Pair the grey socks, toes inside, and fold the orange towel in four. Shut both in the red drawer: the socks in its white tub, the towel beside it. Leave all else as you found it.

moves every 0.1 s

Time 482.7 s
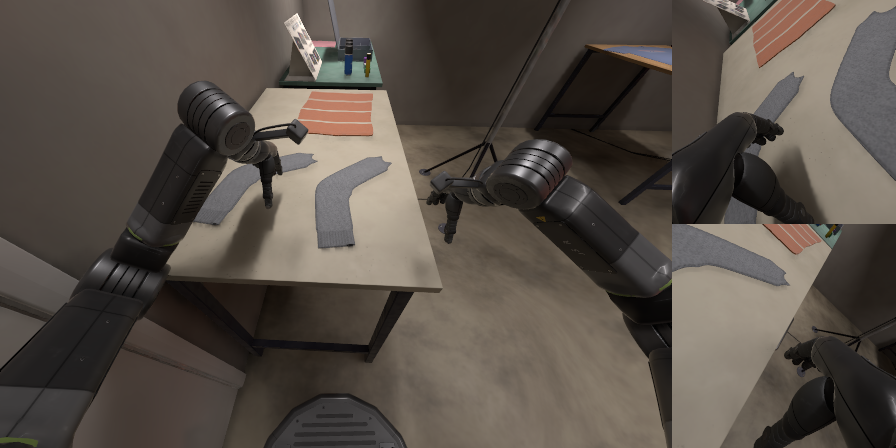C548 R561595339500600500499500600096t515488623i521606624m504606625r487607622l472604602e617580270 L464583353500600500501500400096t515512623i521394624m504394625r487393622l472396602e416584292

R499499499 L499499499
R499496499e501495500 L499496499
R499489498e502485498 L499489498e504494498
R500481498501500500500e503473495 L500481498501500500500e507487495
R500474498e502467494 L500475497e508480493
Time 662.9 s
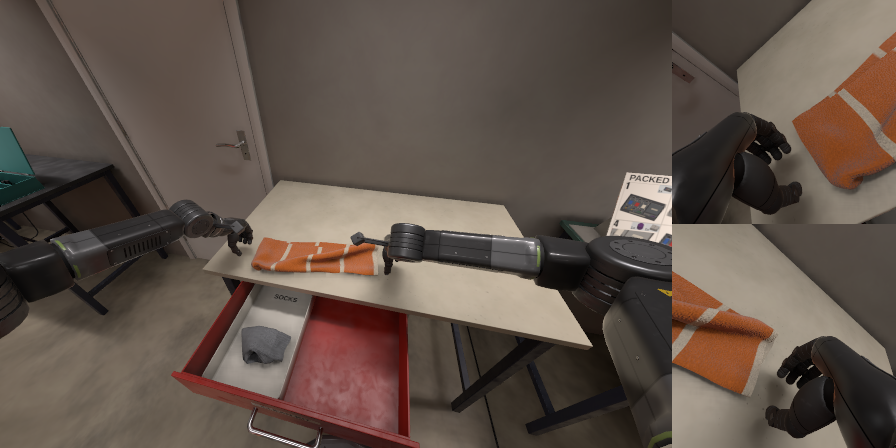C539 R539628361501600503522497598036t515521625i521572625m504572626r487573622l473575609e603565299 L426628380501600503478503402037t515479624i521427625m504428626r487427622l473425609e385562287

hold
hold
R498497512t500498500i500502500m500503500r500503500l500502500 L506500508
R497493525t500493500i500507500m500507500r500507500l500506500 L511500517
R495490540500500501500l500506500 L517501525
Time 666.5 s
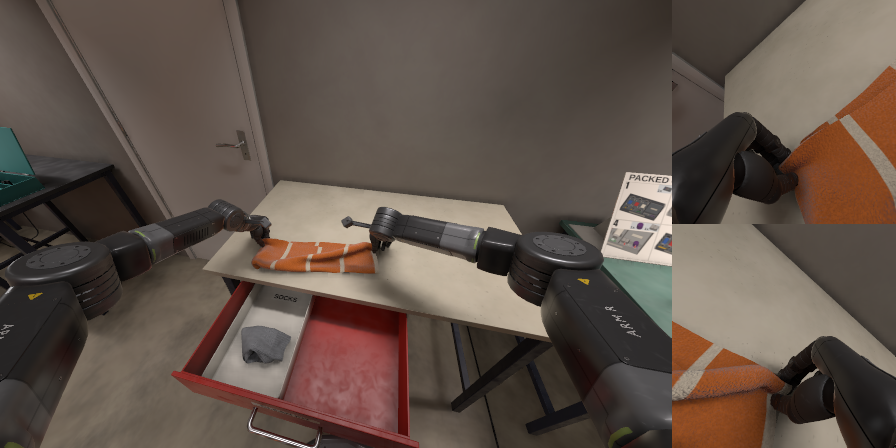C539 R534637387500600503522497598004t515537625i521555627m504556625r487548621l472554609e585570308 L437638396501600503478503402002t515467625i522449626m504452626r487453622l472450609e403569301

R501498499t500507499i500492498m500495500l500495500 L500502498t502481494i498510496m500505497
R500490497501500499500t500506500i500492498m500495500l500496500 L500494497501500500500t504465484i498518491m501510494
R499481494503500499500t500503499i500496499m500494500 L500485496502500500500t506456475i498524487m501513492
R498476489505500499500m500493499 L501477493505500499500t506459476
R499478486506500499500t501515495i499492497m500496497 L501476491507500499500t506461477m499510494
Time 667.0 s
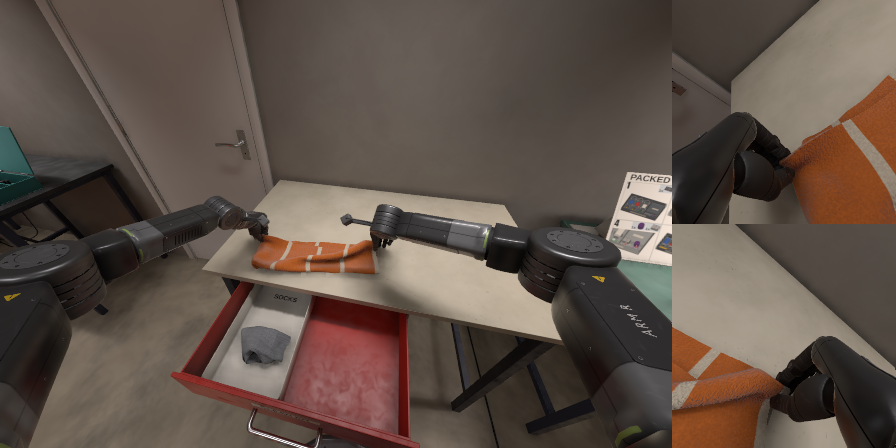C539 R533630383502600507522492597002t515535626i522552626m504551627r487547621l472549609e588567306 L437632394501600507478507403000t514459623i521449626m505458622r487453622l472451609e400566298

R500486489505500499500t503532487i498484493m501493495 L501483493505500499500t506464479m500506497
Rt505544477i497476489m501490493
R500500500t506546473i495474487m501488493
Rt506542474 Lt506464479i497526487
Rt507541475i496472486m502494497 L501499499
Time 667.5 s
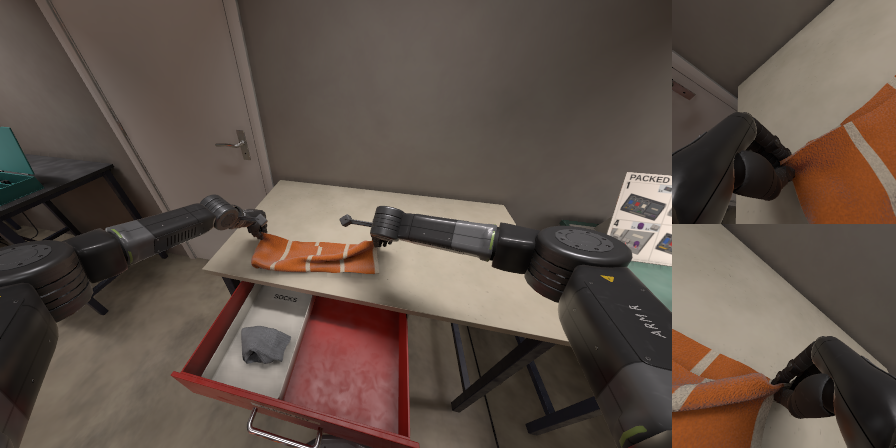C539 R533628382502599511522489597000t514544624i523554627m504543621r487547621l472549609e590566306 L437629394502600510478510403000t515458623i522449626m505459622r487453622l472451609e397565297

hold
Lt506464478
hold
Rm500494497
R500494497 L501493499501500500500
R500484494501500500500 L501483500502500500500
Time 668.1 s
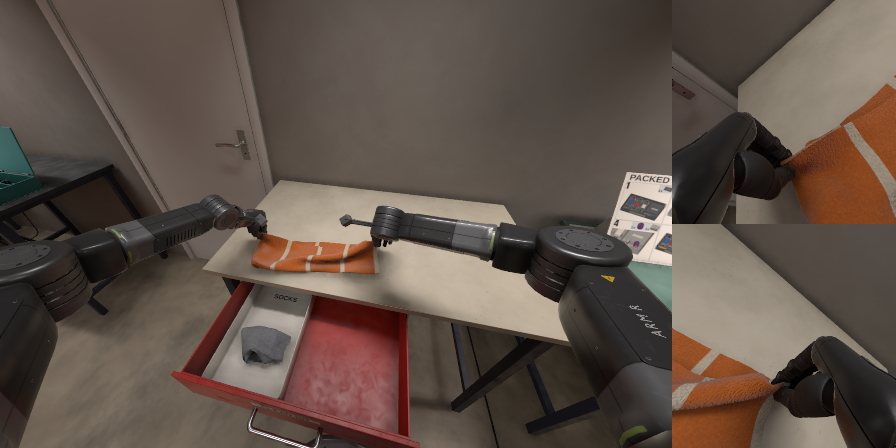C539 R533627382502599510522489597000t515545624i522554627m505545623r487547621l472549609e590566306 L437629394502599510478510403000t515458623i522449626m505459622r487453622l472451609e397564297

R500471491502500500500 L500470501503500499500
R500462488503500499500 L500460502503500499500e495482497
R500456487503500499500 L500453502503500499500
R500453488503500499500 L501450504503500500500
R501452492503500500500 L500451504503500500500
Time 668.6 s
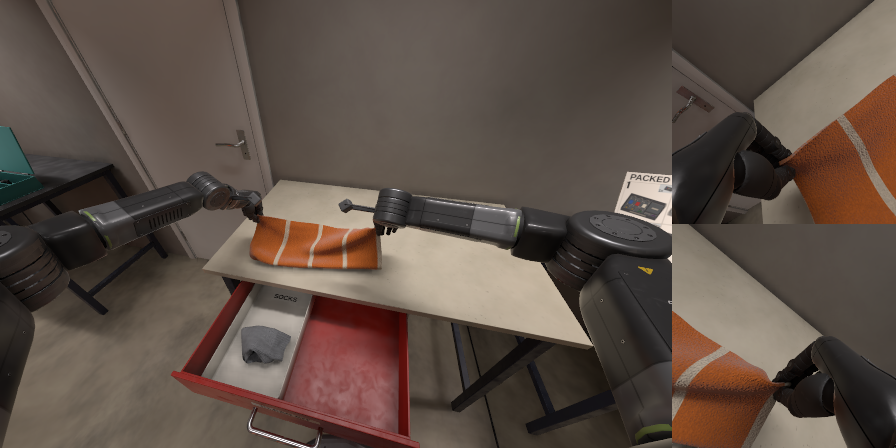C539 R533609377503599515522484596000t515545624i522554627m505545623r487547621l472549609e594557305 L437609396503599515478515404000t515458623i522449626m505459622r487453622l472451609e394556295

R501453496503500500500 L501452506503500499500
R502452500503500499500 L501452507503500499500e504481502
R503452503503500499500 L502451508503500499500
R504452505503500499500 L502451508503500500500
R504452507503500499500 L502452508503500499500
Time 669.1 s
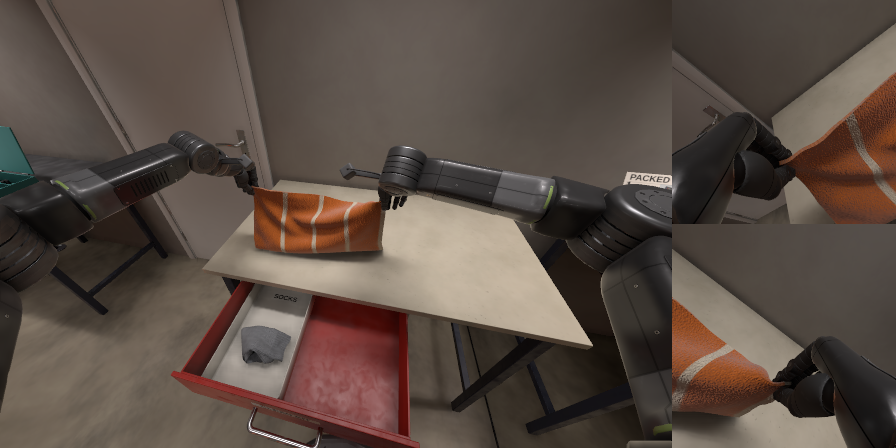C539 R534585378504598520522479595000t515545624i523554627m506545623r487547621l472549609e595546303 L438586400504598520479520404000t515458623i522449626m505459622r487453622l472451609e396547296

R503453507503500499500 L502452508503500499500
R503455507503500500500 L501453508503499500500
R503459507503500500500 L502457508503500500500e514481505
R504465506 L502465506503500500500e512486505
R503476503502500500500 L501476503e508492503
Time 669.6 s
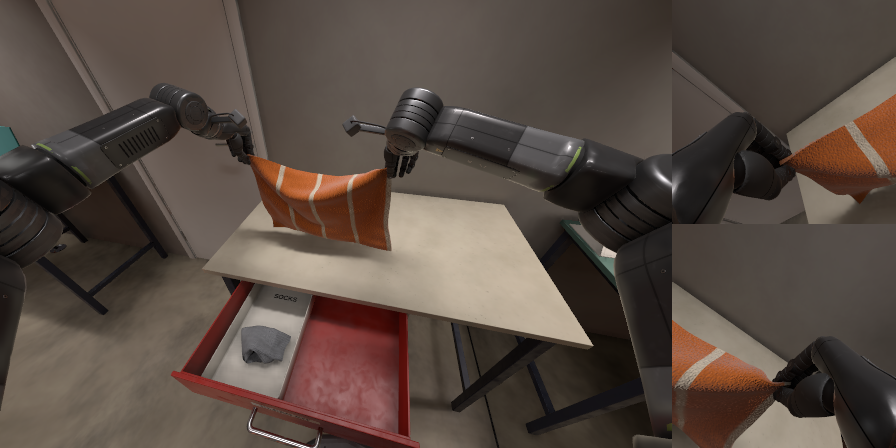C539 R535564382505597524521475594000t515545624i523554627m506545623r487547621l472549609e593537303 L438564404505597525479525406000t515458623i522449626m505459622r487453622l472451609e401539298

R501488501 L501488501e505498502
Le503498501
R500499499
hold
hold
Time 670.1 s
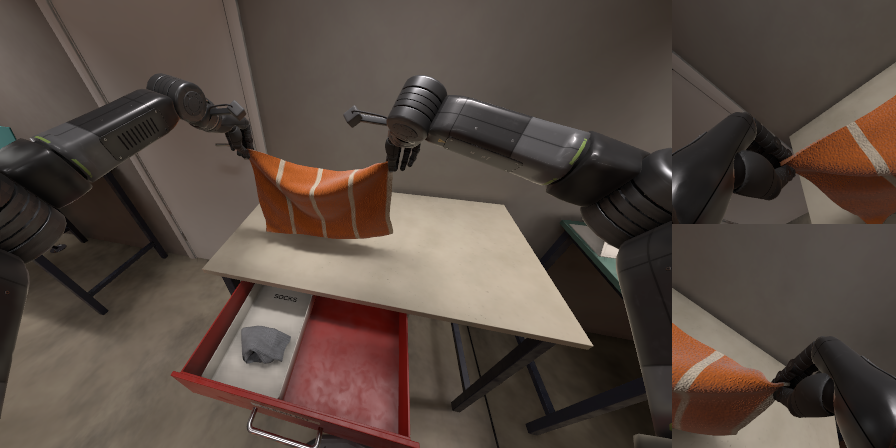C539 R535562383505597525521474594000t515545624i523554627m506545623r487547621l472549609e593536302 L439562405505597525479526406000t515458623i522449626m505459622r487453622l472451609e402538299

hold
L500498498
R501499499
hold
hold
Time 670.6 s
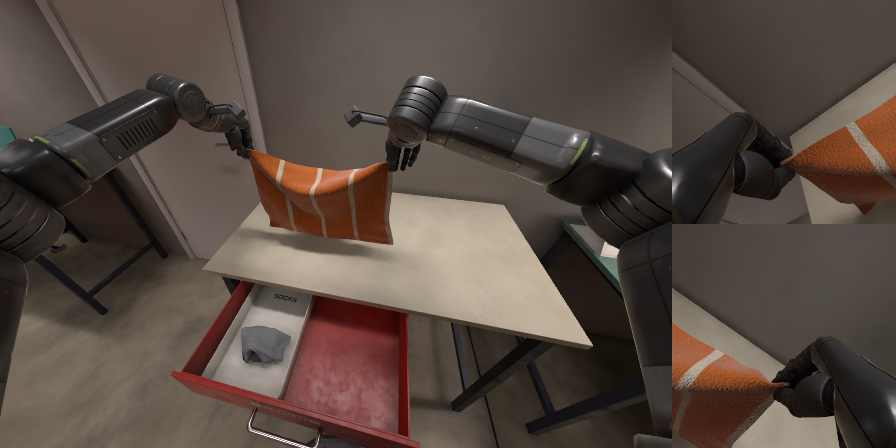C539 R536561383505597525521474594000t515545624i523554627m506545623r487547621l472549609e593536302 L438561405505597525479526406000t515458623i522449626m505459622r487453622l472451609e402538299

R501499498
hold
hold
hold
hold
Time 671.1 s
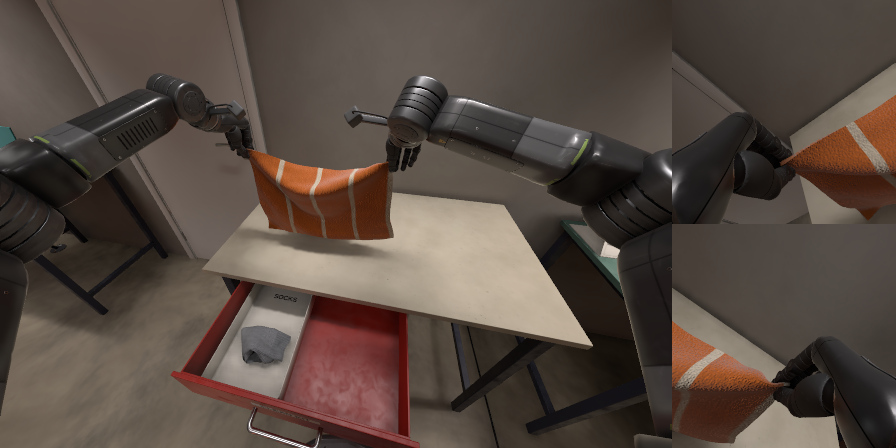C539 R536562383505597525521474594000t515545624i523554627m506545623r487547621l472549609e593536302 L438561405505597525479526406000t515458623i522449626m505459622r487453622l472451609e402538299

hold
hold
hold
hold
hold
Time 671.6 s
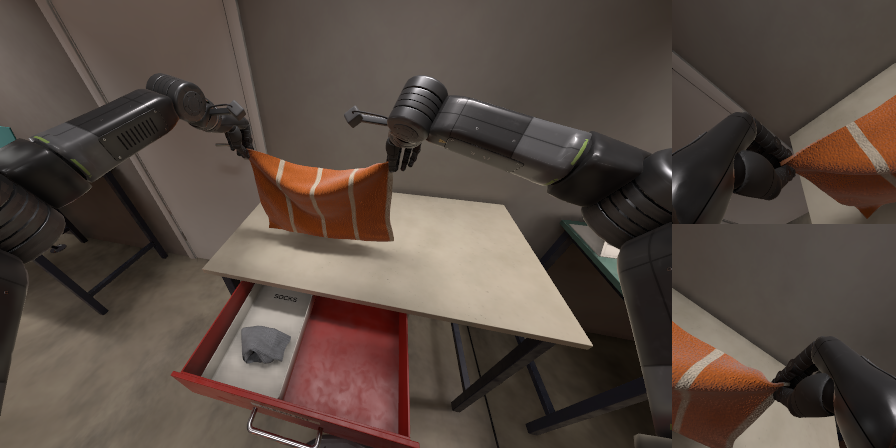C539 R536562383505597525521474594000t515545624i523554627m506545623r487547621l472549609e593536302 L438561405505597525479526406000t515458623i522449626m505459622r487453622l472451609e402538299

hold
hold
hold
hold
hold
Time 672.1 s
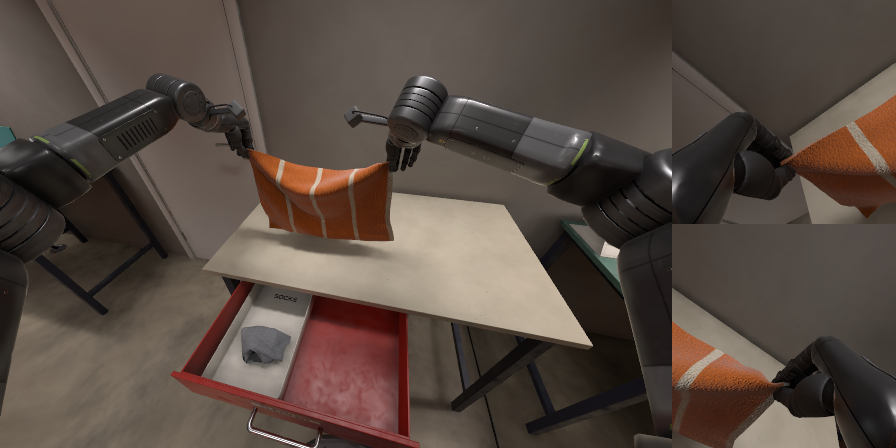C539 R536562383505597525521474594000t515545624i523554627m506545623r487547621l472549609e593536302 L438561405505597525479526406000t515458623i522449626m505459622r487453622l472451609e402538299

hold
hold
hold
hold
hold
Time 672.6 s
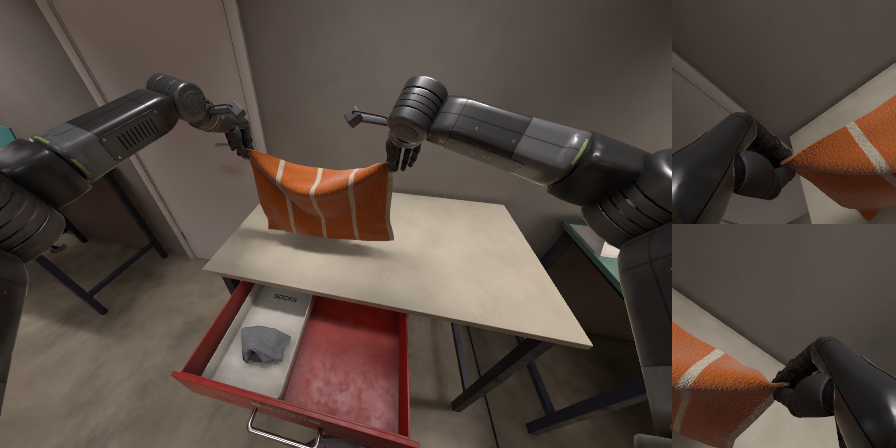C539 R536562383505597525521474594000t515545624i523554627m506545623r487547621l472549609e593536302 L438561405505597525479526406000t515458623i522449626m505459622r487453622l472451609e402538299

hold
hold
hold
hold
hold
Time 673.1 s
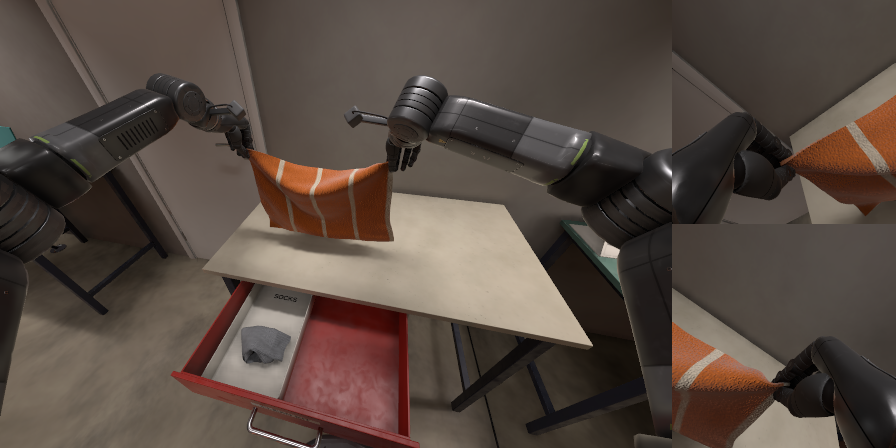C539 R536562383505597525521474594000t515545624i523554627m506545623r487547621l472549609e593536302 L438561405505597525479526406000t515458623i522449626m505459622r487453622l472451609e402538299

hold
hold
hold
hold
hold
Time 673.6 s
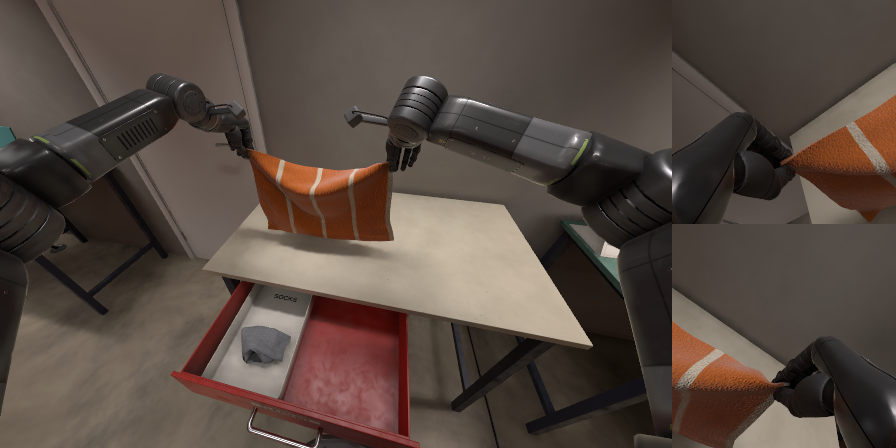C539 R536562383505597525521474594000t515545624i523554627m506545623r487547621l472549609e593536302 L438561405505597525479526406000t515458623i522449626m505459622r487453622l472451609e402538299

hold
R504499508 L501500508
R507501518 L502501518
R510504523 L503504524
R510508521500500500500 L503507522
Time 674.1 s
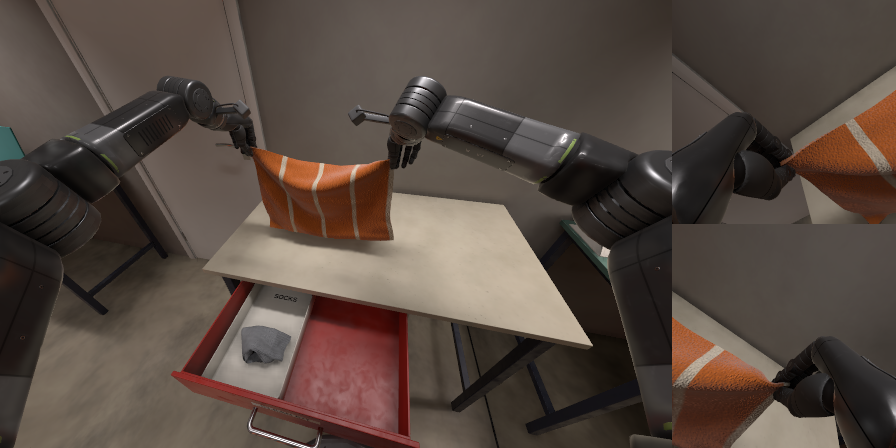C539 R538563390505597525521474594000t515545624i523554627m506545623r487547621l472549609e591537303 L439563412505597525479525406000t515458623i522449626m505459622r487453622l472451609e410539303

R505514503499500500500 L500514504499500500500
R498520483498500501500 L496520484498500500500
R494523471497500501500 L492523471497499501500
R493524468497500501500 L492524467497499501500
R493528468496500501500 L493528467496500501500e469507482
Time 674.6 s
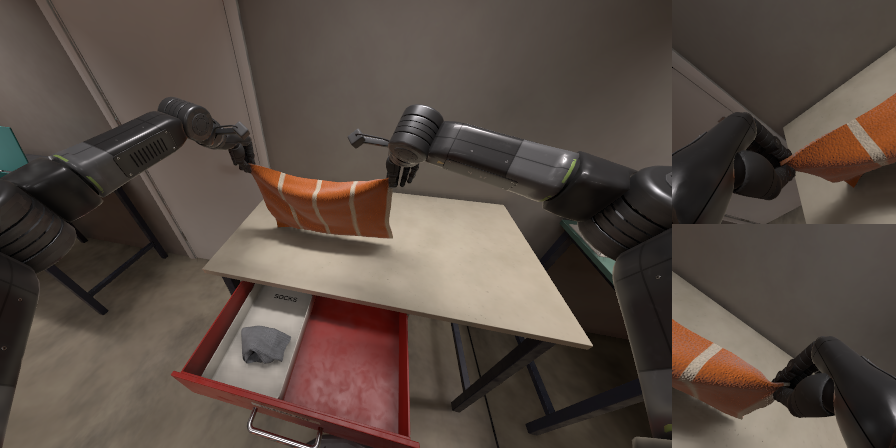C539 R537574381504598521522479595000t515545624i523554627m506545623r487547621l472549609e595541303 L437574404504598521479521405000t516458623i522449626m505459622r487453622l472451609e402543300

R494530468495500501500 L494530468495500501500e473506482
R494531468495500501500 L494530467495500500500e475506482
R493531467495500501500 L494530466495500501500
R493531467495500501500 L493531466495500501500
R494533468495500501500 L494533469495500501500
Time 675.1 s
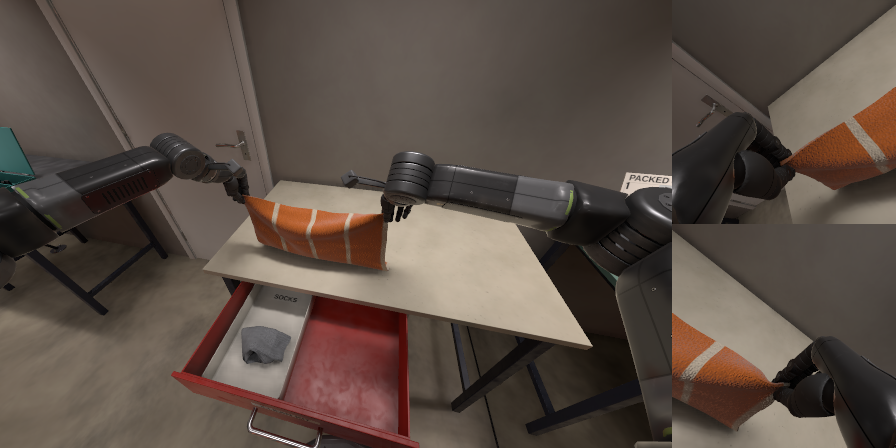C539 R533591365503599513522487597000t515545624i523554627m506545623r487547621l472549609e599547301 L433591387502599513479513403000t516458623i522449626m505459622r487453622l472451609e388547290

R495534473495499501500 L494534474495500501500
R496534479495500501500 L496534479495500501500
R498532485495500501500 L498532484495500501500
R498527489496500501500 L499526489496500500500
R499516493 L500515493
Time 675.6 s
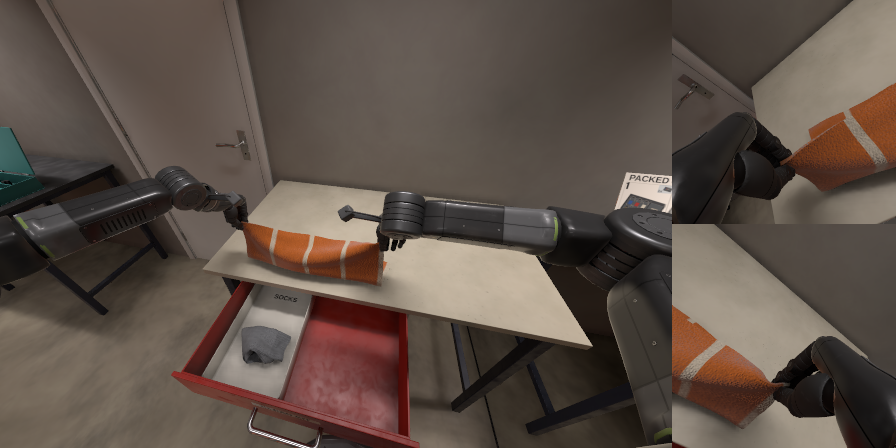C539 R531607356501600505522495597000t515545624i523554627m506545623r487547621l472549609e600554301 L431607379502600505479505402000t516457623i522449626m505459622r487453622l472451609e383553286

L500505497
hold
L500498499500500501500
hold
hold
R501499499
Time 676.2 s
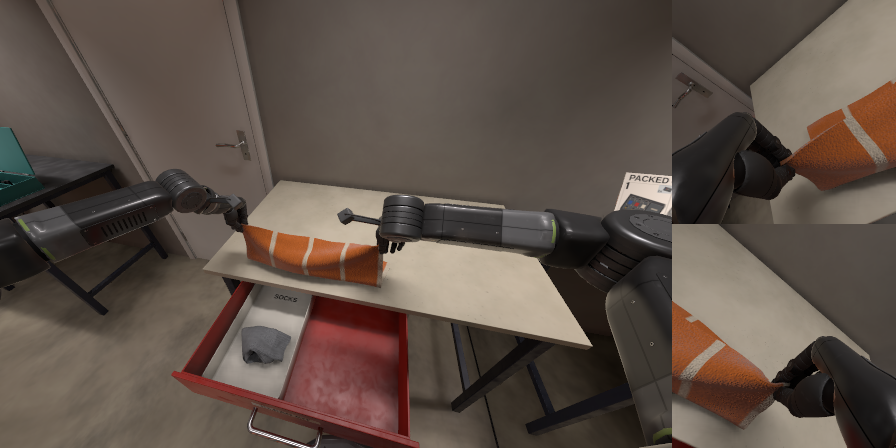C539 R531607356501600505522495597000t515545624i523554627m506545623r487547621l472549609e600555301 L431607378501600505479505402000t516457623i522449626m505459622r487453622l472451609e383554285

hold
L501498500
hold
hold
L501499499
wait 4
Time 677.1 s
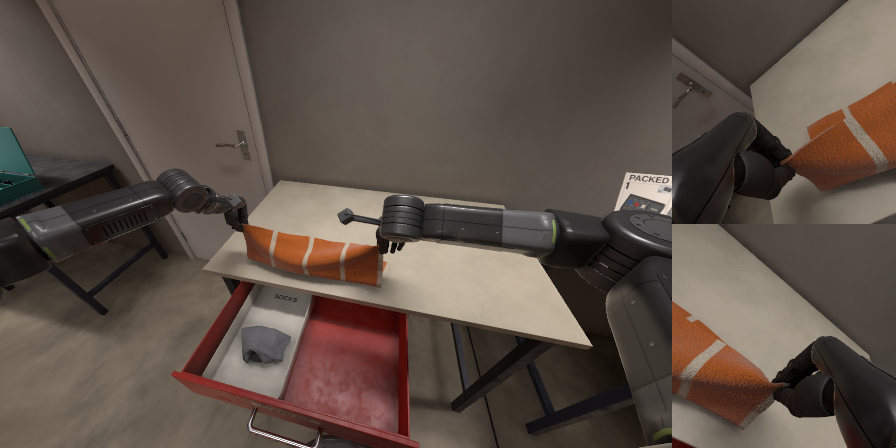C539 R531607356501600505522495597000t515545624i523554627m506545623r487547621l472549609e600555301 L431607379501600505479505402000t516457623i522449626m505459622r487453622l472451609e383554286

R499505492499501500500 L502500499499501500500e502497502
R498511485499503500500 L502502500498503500500
R496515479499504500500 L503503501497504501500
R496516479499504500500 L503505502496504501500
R498518483499504500500 L504507506497504501500
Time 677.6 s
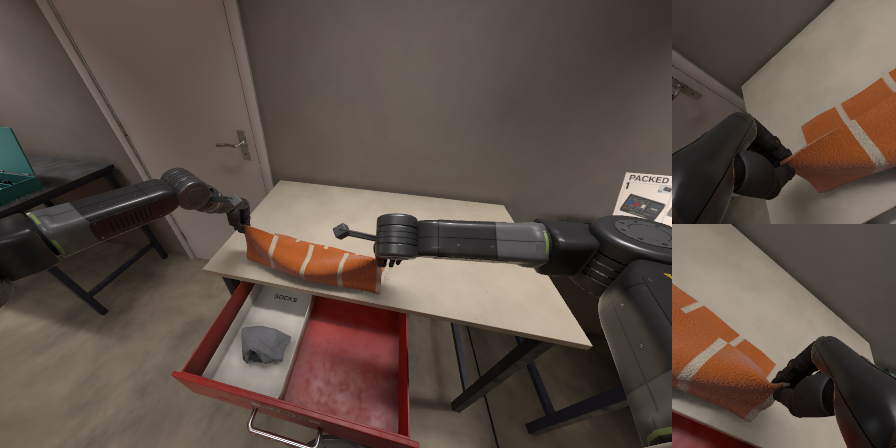C539 R529614348501600504527496596000t515545624i523555627m506545623r487547621l472549609e599558302 L432609379500600500473500404000t516457622i522449626m505459622r487453622l472451609e385553288

R501519490499504500500 L506510511499504500500
R504519500499504500500 L510513517500504500500
R507516510500503500500 L512515522500503500500
R509515515500503501500 L512517524500502501500
R510514516 L512518524501502501500
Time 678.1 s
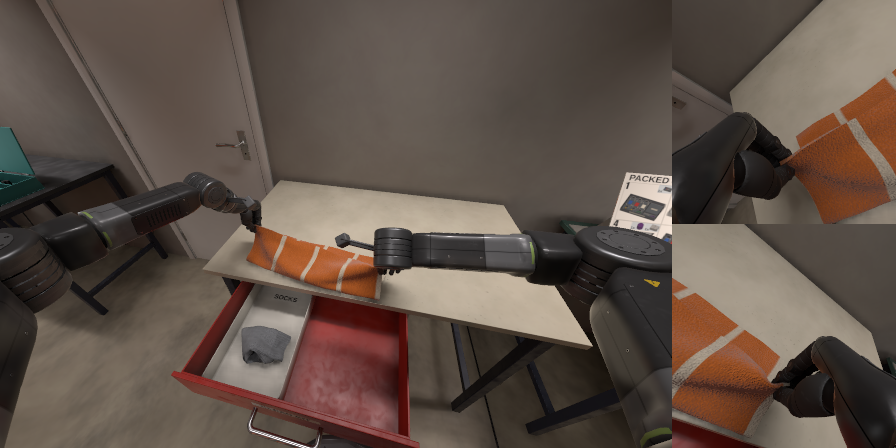C539 R532623351501600503533497594000t515545624i523555627m506545623r487547621l472549609e598563302 L437617389500600499468499405000t515457622i522449626m505459622r487453622l472451609e394558296

R509515515500502500500 L511519522501502500500
R508516513 L509521520
R506517512501501500500 L508522518501501500500
R506516512501501500500 L508522517501501500500
R505516508 L507522513
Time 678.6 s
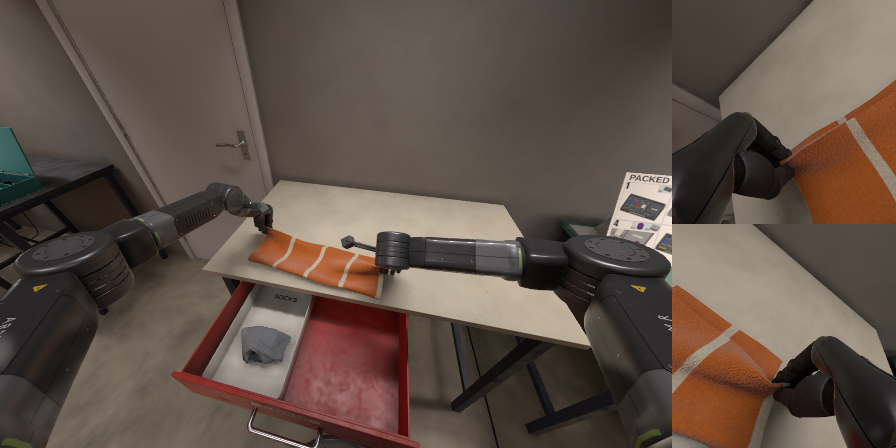C539 R535632358501600503535497594000t515545624i523555627m506545623r487547621l472549609e598567302 L441629400500600500465500406000t515457622i522449626m505459622r487453622l472451609e407566303

R504514505500501500500 L505521509
R502512502 L504519505
R501510500 L502516501
R501506499 L501509499
L500502499
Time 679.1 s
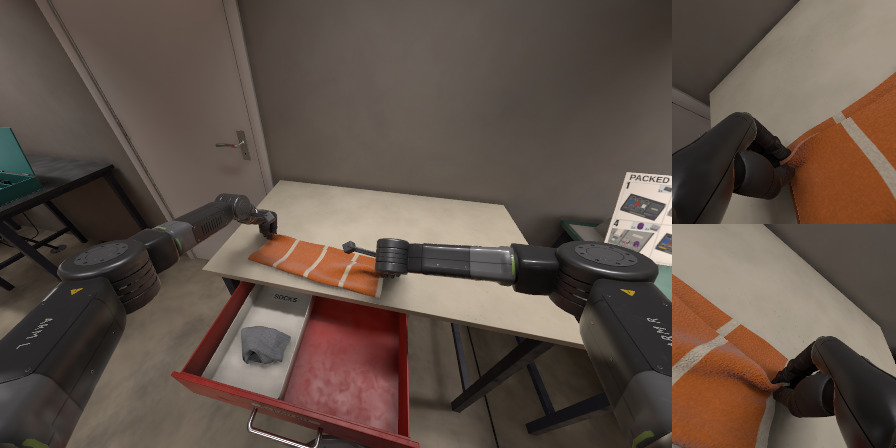C539 R536637359501600503535497594000t515545624i523555627m506545623r487547621l472549609e597570302 L442637402500600500465500406000t515457622i522449626m505459622r487453622l472451609e414572305

hold
L500499499
R500499499
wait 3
R499499500
hold
hold
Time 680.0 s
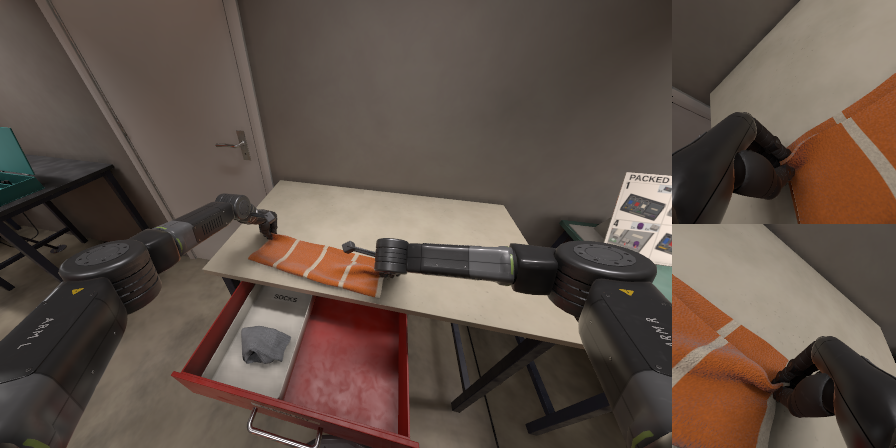C539 R536637359501600503535497594000t515545624i523555627m506545623r487547621l472549609e597570302 L442637402500600500465500406000t515457622i522449626m505459622r487453622l472451609e414572305

hold
R501498501t505534480i496475489m499497498r500503501l499503501 L501498500t505469483i497522489m500502498r500497500l500498501
R502498503t502510495i498494497m499510502r500510501l497513502 L501498501t502490495i498504497m499491502r499489501l498489502
R503497505t500482500i499516499m500524503r499526501l499525501 L502498501500501500500t500516501i499483500m499469505r499479501l499478501
R503497505t501471501i499522499m499529504r499528501l501525499 L502498501t500528502i500477499m499467503r500477500l501475499
R502497505t501465501i498521498m500526502r501517499 L502498502t500532503i500478498r501485499
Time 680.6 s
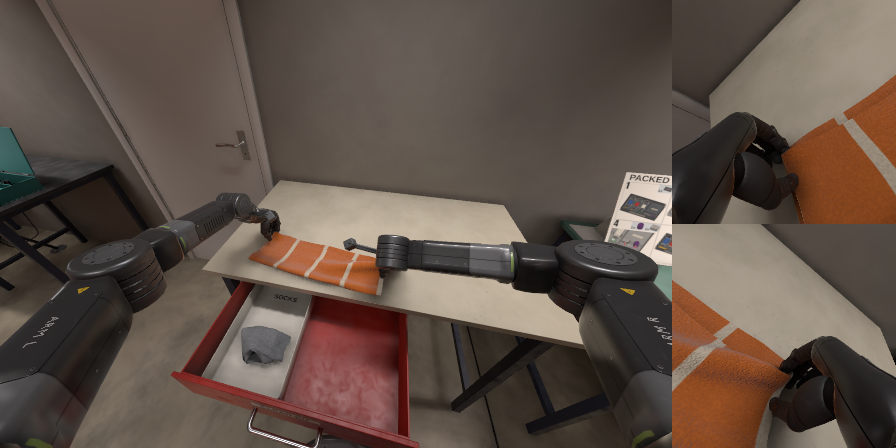C539 R537636361501600503535497594031t515525624i522573626m504569625r486574623l471575610e597569302 L443637403500600500465500406031t515475624i521429626m504429626r487431623l471426610e416572306

R502497505t500480500i498516497m499522500r501509499l502510498 L501497502t500516501i500488499m500490499r501490499
R502497505t500494500i498510497m500516499 L501497501t500504500i500497500r500494499l501497499
R502495505t500501500m500511499l501503500 L501496501l500498500
R503486505i499501499 L502487503r500498500
R503475507i500498500m500501500 L503476504t500499500e505486505
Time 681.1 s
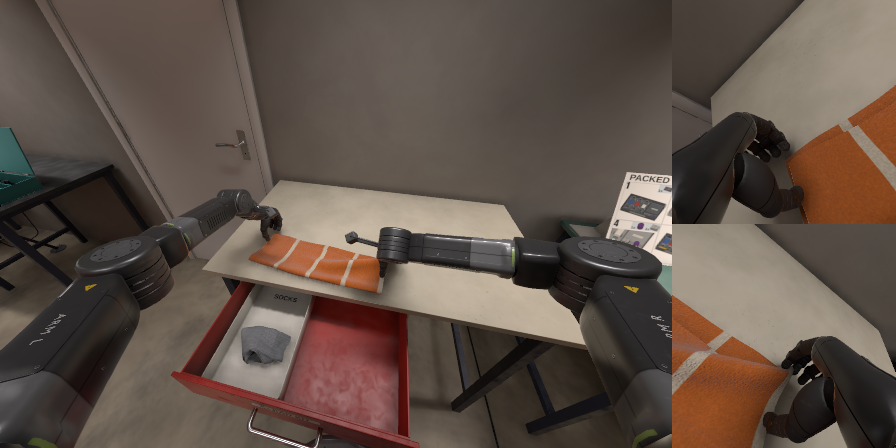C539 R538633365501600503535497594058t515514624i520587623m504588624r487579622l473582609e597568302 L444634405500600500465500406046t515484624i521423625m504423625r487423622l472420609e419572307

R505467507i500496501m500499501 L507466502500503501500
R509464504501500500500i500495501m501497501 L510465499500508501500
R519467493i500495501m501496501 L514475494501513501500
R529473481501501499500i501496501m500494500 L516489489501516501500
R535480472502501499500m500495500 L517498486501518501500
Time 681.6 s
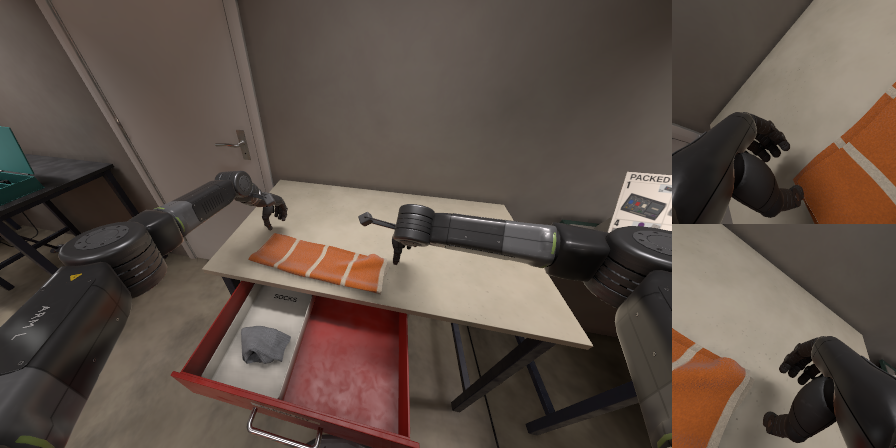C539 R547617362502600504536495593052t515514624i521580625m504582625r487579622l473582609e604560298 L449622403498600501448500415046t515483624i521423625m504423625r487422622l472420609e418565308

R538485467502501499500 L518500485501518501500
R539489465502501500500 L518500485501518501500
R539489464502501499500 L518499485501518501500
R539489464502501499500 L517499486502518500500
R538489465501501499500 L517500486501518500500
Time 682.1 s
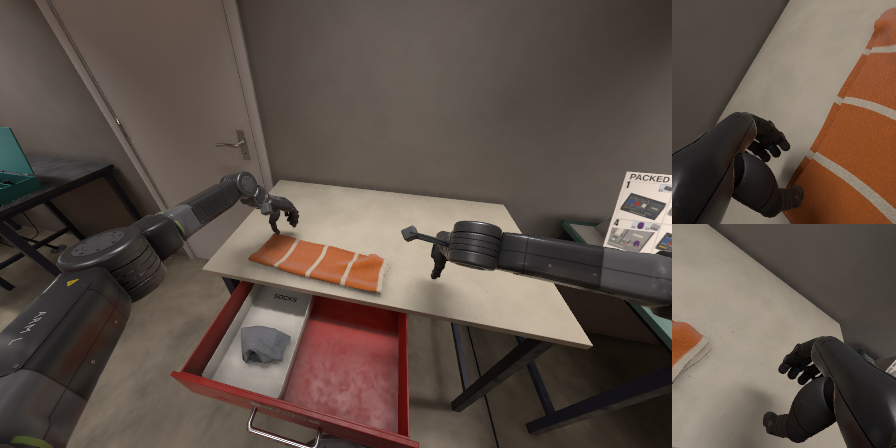C539 R567612345503600509537491592051t515514624i521579625m504580625r487579622l473582609e623557279 L458623396498600505423501436046t515483624i521423625m504423625r487422622l472420609e416567307

R532490471501501499500 L516500486501518501500
R524492477501501499500 L517500486501518501500
R513495487 L517500486502518500500e504501501
L516500486502518500500
L515499487501518500500
